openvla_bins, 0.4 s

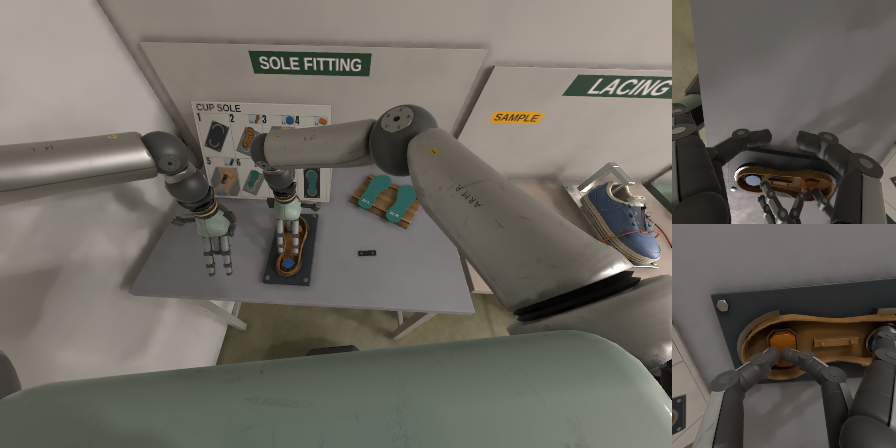R -138 8 738, 0 57 82, -6 82 -57, 1, tips 0 -14 145, 23 98 133, 0 4 143, -23 98 133. L -312 51 662, 0 58 82, -5 -82 58, 25, tips 0 22 128, 23 -102 130, 0 -20 130, -23 -102 129. Base. Camera 653, 0 -57 -82

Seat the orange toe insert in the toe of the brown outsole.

130 125 132 128 128 128 16 128 123 130 128 134 123 128 136 131 128 134 123 128 128 128 128 128 128 51 128 128 128 128 128 128 128 128 128 128 128 128 128 128 128
